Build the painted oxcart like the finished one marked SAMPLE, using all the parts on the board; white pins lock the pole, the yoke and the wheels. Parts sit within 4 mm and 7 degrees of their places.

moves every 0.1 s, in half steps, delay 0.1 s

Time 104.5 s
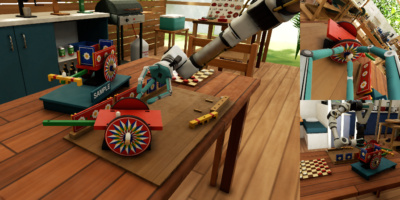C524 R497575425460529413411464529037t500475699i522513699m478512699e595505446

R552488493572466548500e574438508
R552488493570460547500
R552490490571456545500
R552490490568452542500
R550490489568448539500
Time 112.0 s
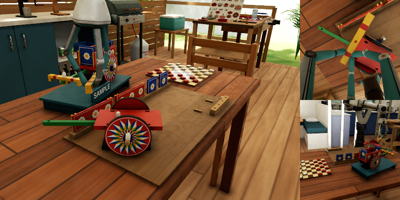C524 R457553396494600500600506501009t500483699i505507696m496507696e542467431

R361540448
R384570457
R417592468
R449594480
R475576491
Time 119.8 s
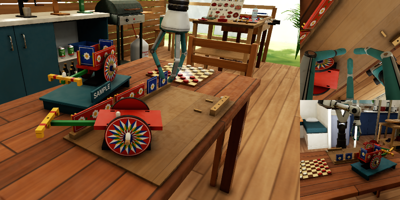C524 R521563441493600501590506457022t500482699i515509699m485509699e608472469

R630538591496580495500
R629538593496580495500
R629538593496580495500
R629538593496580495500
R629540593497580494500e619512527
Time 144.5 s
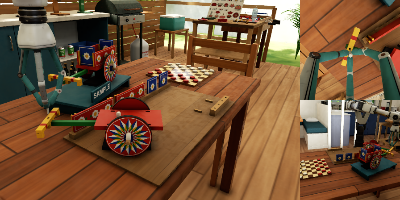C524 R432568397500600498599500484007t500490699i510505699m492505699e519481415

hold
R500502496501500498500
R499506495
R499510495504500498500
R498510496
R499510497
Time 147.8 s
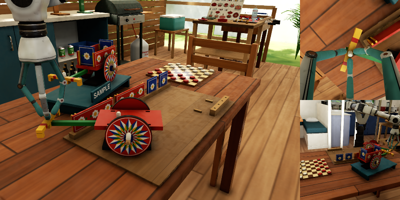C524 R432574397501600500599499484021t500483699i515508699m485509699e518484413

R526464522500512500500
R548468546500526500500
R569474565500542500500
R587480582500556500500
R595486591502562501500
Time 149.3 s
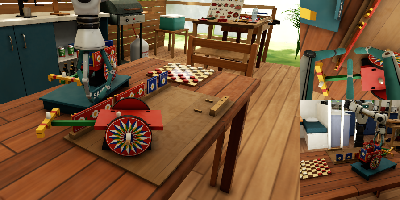C524 R458574423500600500582500443026t500481699i517510699m484509699e543478437

R502538497
R502546497501498498500
R502542497
R502532497
R502520497
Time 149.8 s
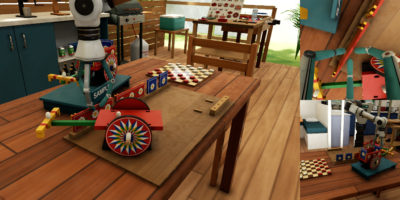C524 R458582423501600500583499444026t500481699i517510699m484509699e542483436

R501508498
hold
Rt500502500i498499500m502499500
Rt500505500i497498500m504498500
Ri497498500
Rt500505500i497498500m503498500
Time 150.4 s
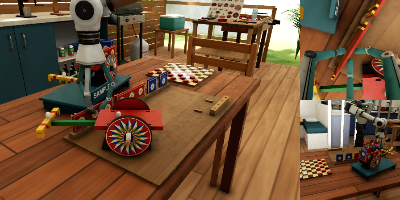C524 R458584423501600500583500444019t500484699i515509699m487508699e542484436

Rt500505500i497498500m503498500
Rt500505500i497498500m503498500
Rt500505500i497498500m503498500
Rt500499500i496498500m499500500
Rt500499500m499500500
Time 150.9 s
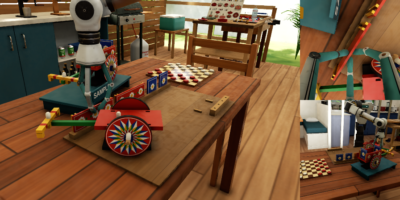C524 R458583423501600500583500444010t500490700i511507699m490506699e542484436

Ri496497500
Ri496497500
Ri496497500
Ri495496500
Rt500505499i496497498m504498499
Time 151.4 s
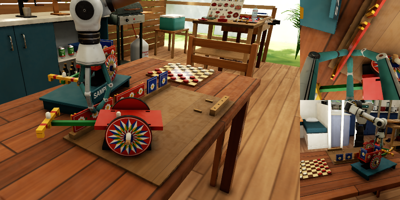C524 R458583423501600500583500444009t500488700i506505700m489506699e542484436

Rt500511496i489492494m512493495
Rt500517493i482488490m518489492
Rt500517493i482487490m516490492
Rm515490493
Rm516490493
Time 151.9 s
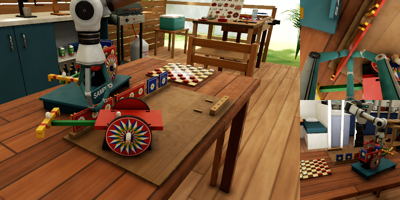C524 R458584423501600500583500444001t500491699i503504699m494505698e542484436

Ri484487491
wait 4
R500496496
hold
hold
R499486497
R499472497
R499452497500504500500
R502434497500508500500
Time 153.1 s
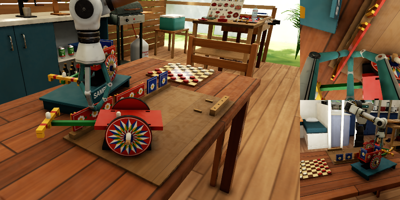C524 R458581423501600500583500444001t500491699i503504699m494505698e542482436

R504414493500522500500
R506396490502538501500
R513380482502558501500
R524370470502572501500e525422505
R543378449501582498500e534420506
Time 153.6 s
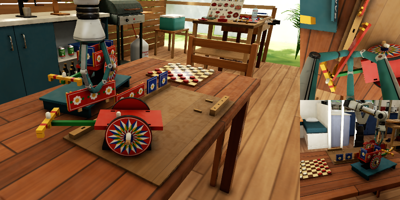C524 R459562421500600501567501426001t500491699i503504699m494505698e546470437

R561398426501584498500t500515494i484486491e540426507
R579442407501584498500e539446509
R588484396500580500500e540464511
R590518392500560500500e529482510
R590538392500540500500e518490505
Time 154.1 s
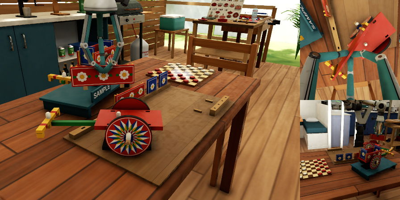C524 R473548405500600502516502401001t500491699i503504699m494504698e554458439

R580550405e509502505
R566556421e500516504
R544552447e497522505
R526542467
R511526485
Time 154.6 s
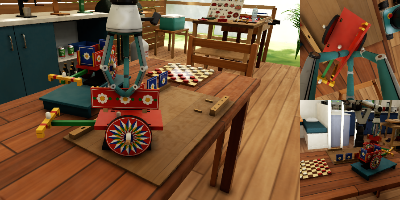C524 R487558389500600502503502400001t500491699i503504699m494505698e553459439

hold
hold
hold
hold
R499500497
R501504498
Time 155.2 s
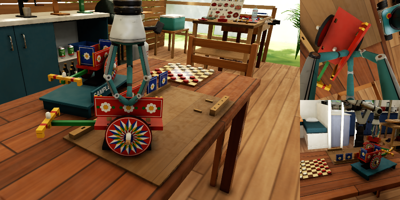C524 R487561388500600502503502400001t500491699i503504699m494504698e553460439

R501510498499498497500
R501512498
R499514497
R499512497
R499512497
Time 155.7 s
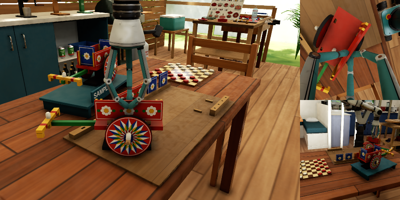C524 R488564388501600501504501400001t500491699i503504699m494504698e552462439

R501512498i484485491
R501512498
R499510497
R499504497
hold
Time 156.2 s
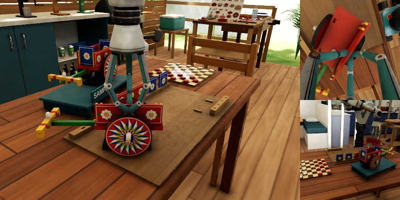C524 R487566388501600501504501400001t500491699i503504699m495504698e552463440

hold
Rt500513495i487488493m512492494
Rt500505498i495495497m505497498
Rt500499500i501500500m499500500
Rt500499500i501501500m499501500
Rt500499500i501501500m499501500
Rt500499500i502501500m498501500
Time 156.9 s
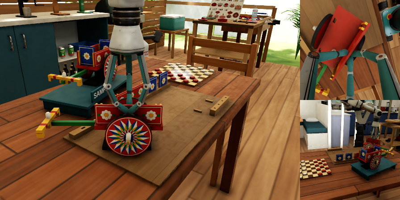C524 R487566388501600501504501400006t500488699i504506699m493506698e552463440

Rt500495500i506502500m496502500
Rt500494500i510504500m495502501
Rt500497500i508503500m495502501
Ri504501500
hold
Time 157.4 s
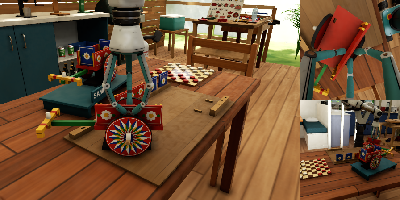C524 R487566388501600501504501400020t500483699i514509699m487508699e552463440

R502488497m499500500
R501476498t500498500i502501500m497501500
R500458512500496500500
R497446529500490500500
R496452563500474500500
R495468594499456502500
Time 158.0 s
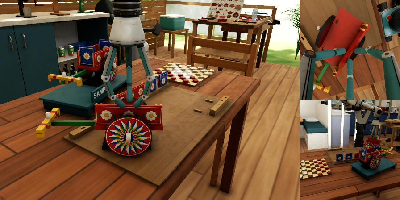C524 R487560391501600501508501400025t500481699i516510699m484509699e556461441

R495490622499438502500
R495504638499428502500e562524529
R493512644500422500500
R494516647500418500500
R493520646500420500500
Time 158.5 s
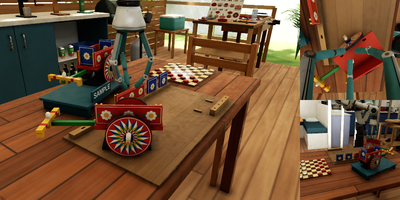C524 R486559417500600500551500414025t500481699i516510699m483509699e568466447

R495524645502424501500
R493530644502444501500
R494536642502464501500
R495542626502482501500
R496546608e493534500
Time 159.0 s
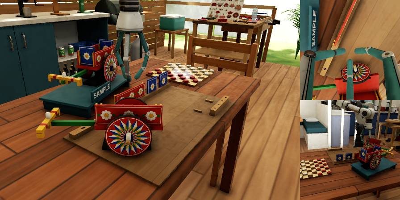C524 R484565448501600499581499442025t500481699i516510699m483509699e571474449

R497542574
R497536545
R499524518
hold
hold
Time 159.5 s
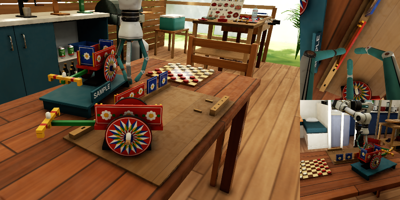C524 R484573461500600500583500444025t500481699i516510699m483509699e569478449

hold
R502510497
R504524498
R504540498
R503546499
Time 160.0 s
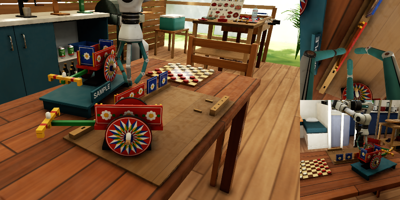C524 R484576461500600500583500444025t500481699i516510699m483509699e569479449

R501542498
R501534498
R502518497
hold
hold
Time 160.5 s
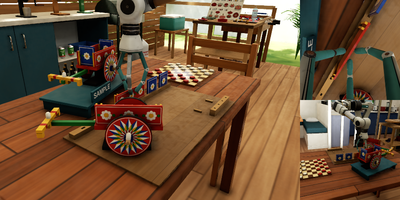C524 R484583461500600500583500444025t500481699i516510699m483509699e568483449

Rt500502500i499499500m501499500
R499498497t500504500i497498500m503498500
Rt500504500
Rt500504500i497498500m503498500
Rt500504500i497498500m503498500
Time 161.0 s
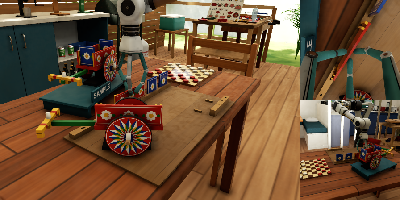C524 R484584461500600500583500444017t500486699i513508699m487507699e568483449

Rt500504500i497498500m503499500
Rt500504500i497498500m503499500
Rt500504500i497498500m503498500
Rt500499500i501500500m503498500
Rm503498500
Rm504497500
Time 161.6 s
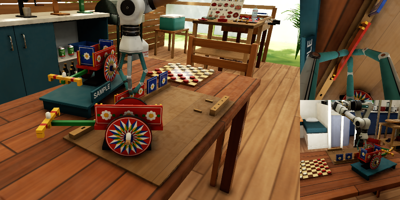C524 R484584461500600500583500444010t500488700i511506699m491506699e568483449

Rt500506498i495497498m504497498
Rt500512496i486492495m510493495
Rt500517494i480489492m517489492
Rt500517494i485489493m516488492
Ri488489494
Rm515488492
Rm514487492
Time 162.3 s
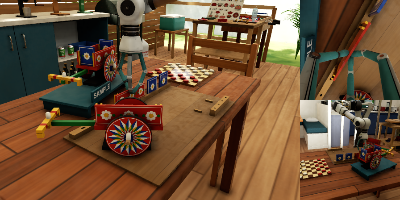C524 R484584461500600500583500444002t500491699i504504697m496504698e568483449

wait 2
R502486497
R502472497i489488494m513486492
R500450496500496500500
R501434491500490500500
R500418479500472500500
R501412466500452500500i485490493m516490493
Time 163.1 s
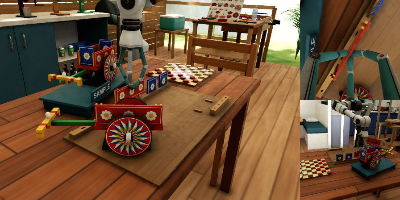C524 R484576461500600500584500446001t500491699i505504697m496504698e570479449

R503412451498432499500
R504420440498420499500e510460499
R505426431498414499500i485489493m515488492e510468499
R503432426500412500500
R505438420500410500500
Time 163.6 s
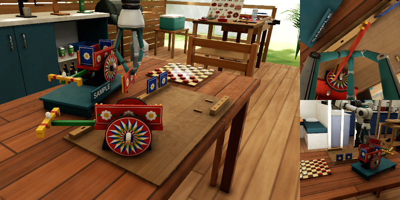C524 R485560450500600500600500494001t500491699i504505697m496505698e573471449

R504444417499410502500
R504448412497410501500e502480497
R505452411497410501500e496480495
R504456408498410499500e490482494
R506462405500412500500e491484495
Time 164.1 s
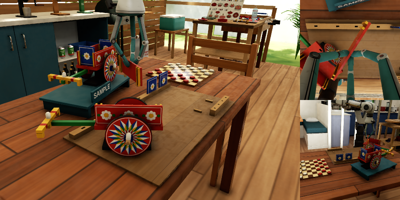C524 R485549433500600499583501555001t500491699i504505697m496505698e573466448

R505476404499412502500
R505490404499412502500
R505518411497412501500
R504542424497414501500
R504562445497424501500
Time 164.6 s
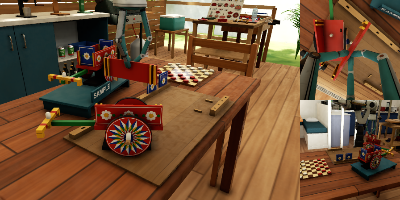C524 R486547414500600499534501594001t500491699i504505697m496505698e568466447

R503570463499438502500
R501562478499458502500e492532502
R501548487499476502500e493522500
R501528494
R502512497500496500500
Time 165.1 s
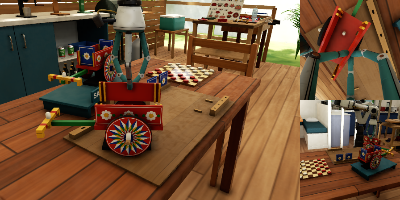C524 R487560408500600498499502600001t500491699i504505697m496505698e566472447

R501502498
hold
hold
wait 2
R501502498
R500506500499500502500
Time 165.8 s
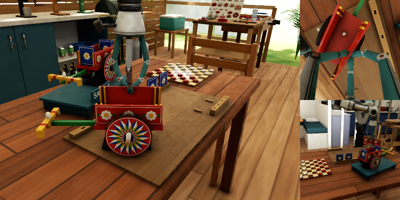C524 R487561408500600498498502600001t500491699i504505697m496505698e566472447

R502512501
R502512501
R501512498
R499512497
R499514497
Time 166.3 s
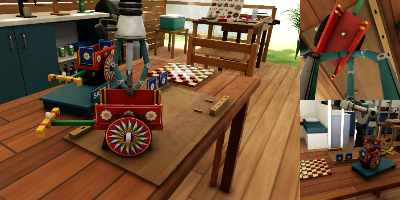C524 R487564409499600497498503600001t500491699i504505697m496505698e566474448

R501514498
R501512498
hold
hold
R500498496
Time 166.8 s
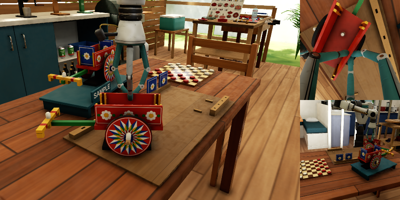C524 R487566409499600497498503600001t500491699i504505697m496505698e566475448

hold
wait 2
Rt500513495i488491494m513491494
Rt500505498i495497498m505497498
Rt500499500i501500500m499500500
Rt500499500i501500500m499500500
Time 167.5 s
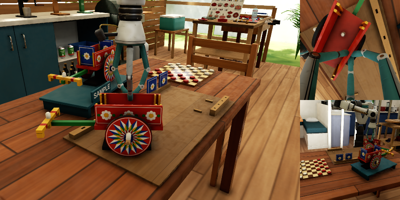C524 R487566408499600497498503600004t500490699i505506698m495506698e566475448

Rt500499500i501501500m499500500
Rt500498500i502501500m498501500
Rt500495500i505502500m494503500
Rt500495500i506502501m492503500
Ri506502501m494502501
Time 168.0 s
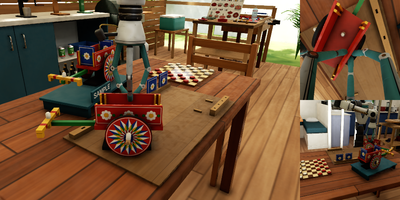C524 R487566408499600497498503600016t500484699i510508698m489508698e566475447

Ri504501501m497500501
R501496498
R501486498m499500500
R500470500t500498500i503501500m498501500
R503454515500508500500
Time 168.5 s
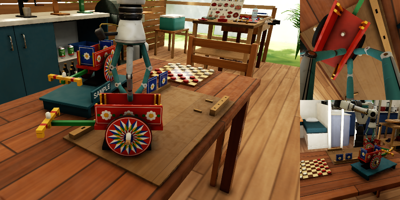C524 R487565409499600497498503600022t500482699i515509699m485509699e566475448

R509444537500518500500
R514452568500542500500
R521468593501564498500
R524486606499582497500e553494512
R526498612500592496500
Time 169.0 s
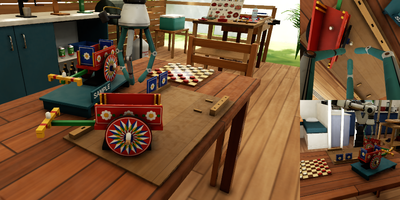C524 R490557423499600497529503596025t500481699i517510699m484510699e575472450

R525504613502596497500
R526508612502596497500
R525510613502596497500
R525510613502596497500
R525512613504596498500
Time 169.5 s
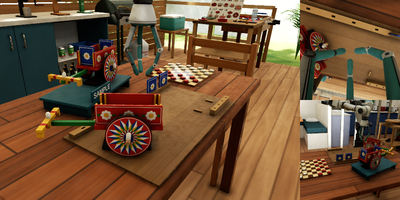C524 R495559447500600497583502555025t500481699i517510699m484510699e583473451

R526514612503596499500e523510504
R526516612503596499500e517510503
R526516612503598499500e508510502
R524518611503598499500e499512502
R525524609504596498500
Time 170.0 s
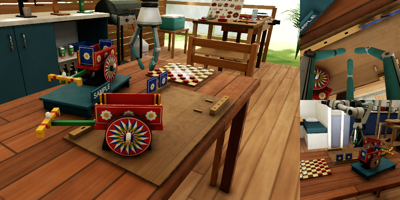C524 R500562471499600499599500489025t500481699i517510699m484510699e586475452

R523530601503584499500
R522536591503570499500
R516538569503548499500
R510536543503528499500
R504524521
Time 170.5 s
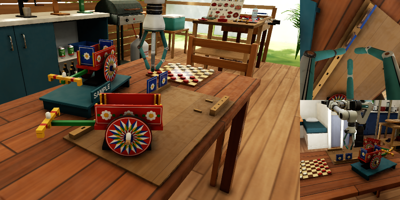C524 R503570489500600499584500445025t500481699i517510699m484510699e583479452

hold
R502500501502502501500
hold
hold
hold
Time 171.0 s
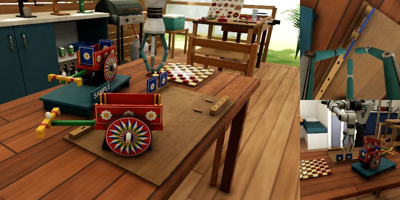C524 R504572490500600500582500443025t500481699i517510699m484510699e583480452

R500510496
R499522495
R499538495498498499500
R499544495
R500542496
R500532496
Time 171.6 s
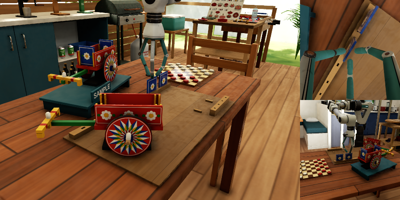C524 R503578490500600499583499444025t500481699i517510699m484510699e582484452

R502518497
hold
hold
Rt500502500i499499500m502498500
Rt500504500i497498500m504497500
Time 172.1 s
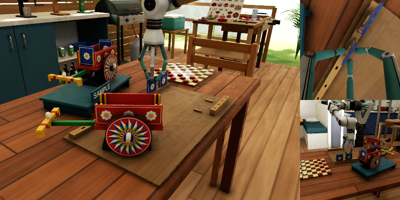C524 R504582490500600499583500444024t500482699i517510699m484509699e581485452

Rt500504500
Rt500504500i497498500m504498500
Rt500504500i497498500m504498500
Rt500504500i497498500m504498500
Rt500504500i497498500m504498500
